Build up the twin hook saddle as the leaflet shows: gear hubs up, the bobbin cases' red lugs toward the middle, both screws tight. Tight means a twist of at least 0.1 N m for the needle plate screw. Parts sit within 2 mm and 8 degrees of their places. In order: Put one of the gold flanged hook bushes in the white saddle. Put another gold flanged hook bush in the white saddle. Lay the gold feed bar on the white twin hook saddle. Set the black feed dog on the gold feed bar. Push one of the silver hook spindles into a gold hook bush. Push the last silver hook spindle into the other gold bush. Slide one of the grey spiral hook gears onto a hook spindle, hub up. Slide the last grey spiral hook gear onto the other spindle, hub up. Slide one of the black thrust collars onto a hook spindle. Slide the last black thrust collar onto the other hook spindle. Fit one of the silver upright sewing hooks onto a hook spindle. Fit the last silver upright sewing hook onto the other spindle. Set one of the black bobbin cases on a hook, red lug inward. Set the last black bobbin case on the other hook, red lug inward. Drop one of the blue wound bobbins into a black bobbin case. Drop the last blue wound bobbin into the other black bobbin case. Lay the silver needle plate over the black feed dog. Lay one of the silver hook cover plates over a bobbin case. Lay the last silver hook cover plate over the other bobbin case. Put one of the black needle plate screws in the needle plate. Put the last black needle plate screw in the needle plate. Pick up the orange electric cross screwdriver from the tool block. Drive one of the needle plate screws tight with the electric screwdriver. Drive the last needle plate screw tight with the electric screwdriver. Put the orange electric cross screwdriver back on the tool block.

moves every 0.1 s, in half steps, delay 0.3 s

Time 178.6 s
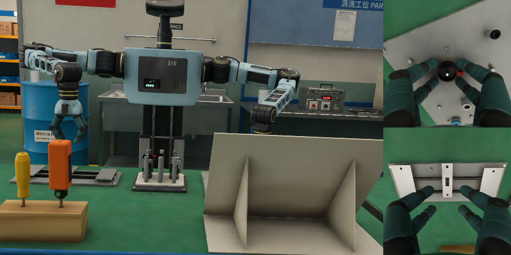C511 R400570539500600500600500504039t518472631i519527631m481527631r481473631e348504594 L563596544500600500469500405028t519522631i519478631m481478631r481522631e596517609

L502500504
hold
L503500502
hold
hold
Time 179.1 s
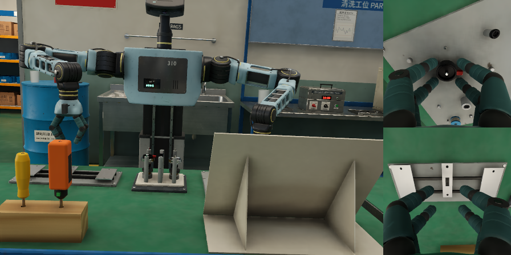C511 R400570539500600500600500504039t518472631i519527631m481527631r481473631e348504594 L563596544500600500469500405028t519522631i519478631m481478631r481522631e596517609

hold
Lt500495500i500504500m500505500r500496500
hold
Lr500496500
Lt500495500i500504500m500505500r500496500
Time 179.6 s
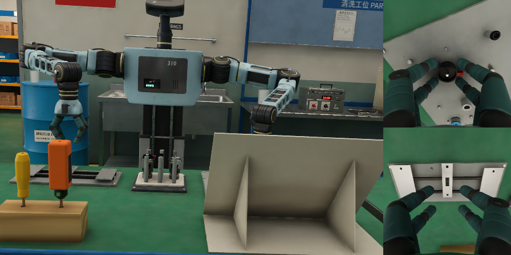C511 R400570539500600500600500504039t518472631i519527631m481527631r481473631e348504594 L563597544500600500469500405027t519522631i519478631m481478631r481522631e596517609

Lt500495500i500504500m500505500r500496500
Lr500496500
Lt500500501i500504500m500499500r500496500
Lt500501500i500504500m500499500r500496500
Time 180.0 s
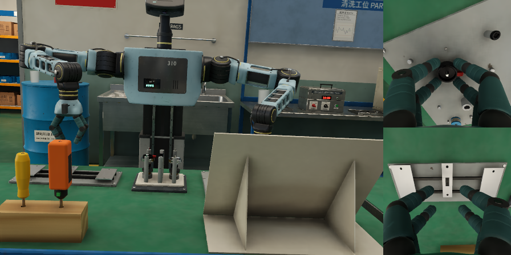C511 R400570539500600500600500504039t518472631i519527631m481527631r481473631e348504594 L563597544500600500469500405016t519515631i519483631m481484631r481517631e596517609

L500498503r500501500
Lt500496498i500503499m500507498r500497499
Lt500492497i500508496m500511496r500491496
Lt500491497i500510496m500513495r500488495
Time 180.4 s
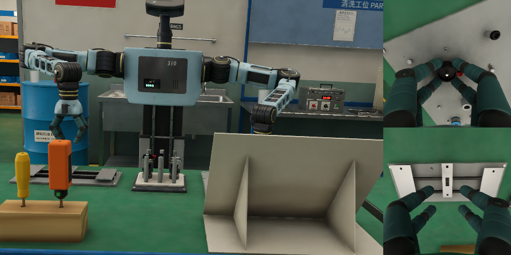C511 R400570539500600500600500504039t518472631i519527631m481527631r481473631e348504594 L563597544500600500469500405013t519515631i519486631m481483631r481515631e596517609

L499498502
L499490502
L499480502
L499466502i500509496
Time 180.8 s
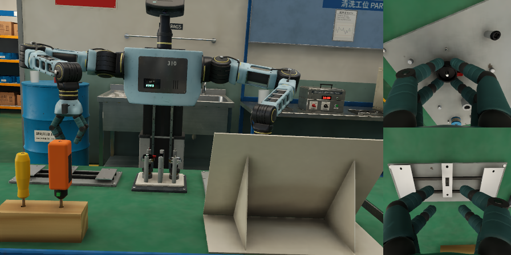C511 R401570539500600500600500504039t518472631i519527631m481527631r481473631e348504594 L563597544500600500469500405008t519512630i519487630m481487630r481513630e596517609

L500460503
L500466503
hold
hold
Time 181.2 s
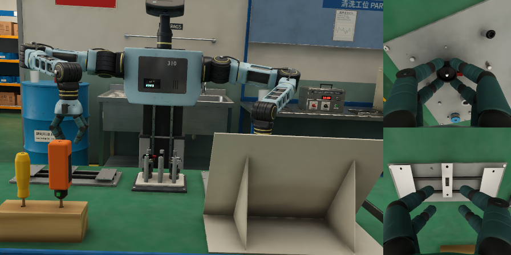C511 R401570539500600500600500504039t518472631i519527631m481527631r481473631e348504594 L563592544500600500469500405008t519512630i519488630m481487630r481513630e596516610

hold
hold
L486482499500506500500
L467466497500516500500
L428454491500534500500e491494460
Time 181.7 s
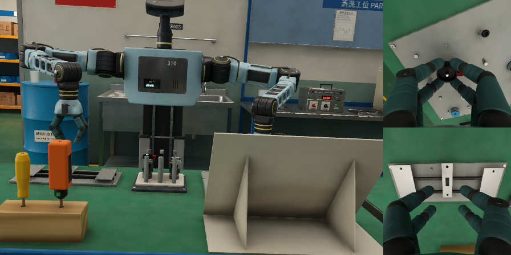C511 R401570539500600500600500504039t518472631i519527631m481527631r481473631e348504594 L563590544500600500469500405008t519512630i519488630m481487630r481513630e596515610

L393452487500552500500e483500438
L362450481500566500500
L349448478500572500500
L342446477500576500500
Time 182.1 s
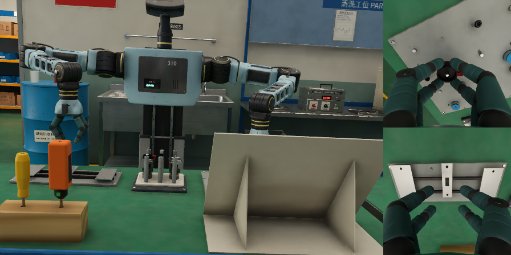C511 R401570539500600500600500504039t518472631i519527631m481527631r481473631e348504594 L556585543500600500458500409008t519512630i519488630m481487630r481513630e595515605

L341446479500576500500
L341446479499578502500
L341448479499576502500e406490387
L341454479499576502500
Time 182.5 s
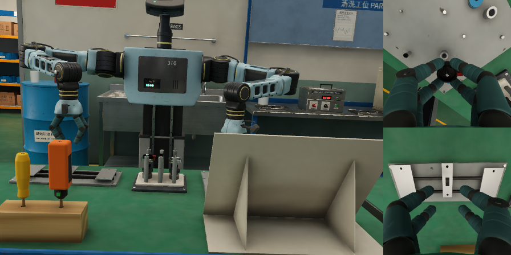C511 R400570539500600500600500504039t518472631i519527631m481527631r481473631e348504594 L535578540500600500429501429008t519512630i519488630m481487630r481513630e590516592

L348464479500572500500
L373486484500562503500
L405514488500546503500
L445538495499528502500
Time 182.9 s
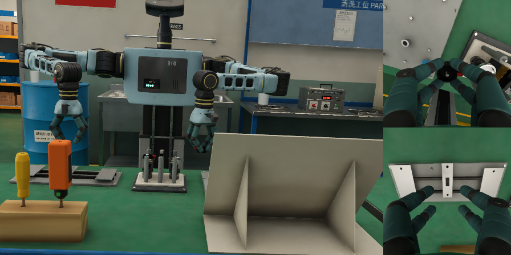C511 R400570539500600500600500504039t518472631i519527631m481527631r481473631e348505594 L505569535501600500404501471008t519512630i519488630m481487630r481513630e570515569

L476552499
L494542501
hold
L503508502
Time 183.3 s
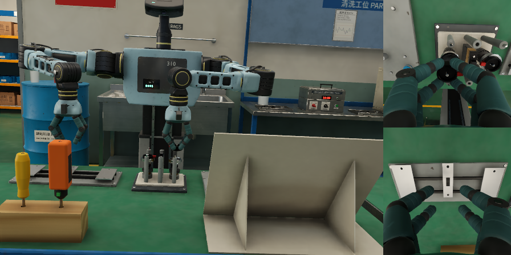C511 R400570539500600500600500504039t518472631i519527631m481527631r481473631e348505594 L490570533501600501400501496008t519512630i519488630m481487630r481513630e560516563

L503502502
L503500502499500502500
hold
hold
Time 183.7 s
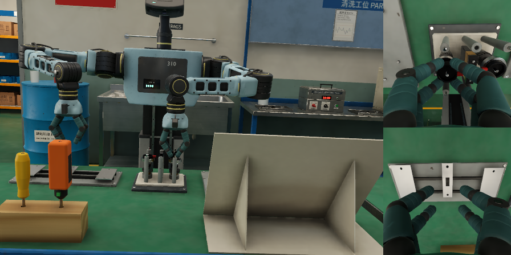C511 R400570539500600500600500504039t518472631i519527631m481527631r481473631e348505594 L489575533501600500400501498008t519512630i519488630m481487630r481513630e559518563

L503502502
L505506504
L505510504
L505510504
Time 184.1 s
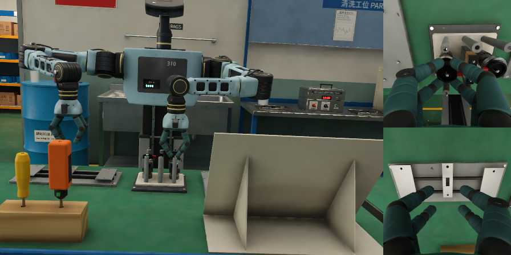C511 R400570539500600500600500504039t518472631i519527631m481527631r481473631e348505594 L489575533500600500400500498008t519512630i519488630m481487630r481513630e560519563

L503508502
hold
hold
hold
